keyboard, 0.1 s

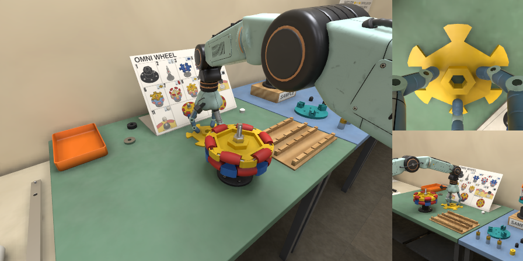R 38 350 599, 0 100 -1, -58 1 82, 62, tips 0 -39 147, 34 20 147, -34 19 147. Base. Camera 376, -1 51 86, 100 2 0

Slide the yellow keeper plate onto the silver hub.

> f1 x1
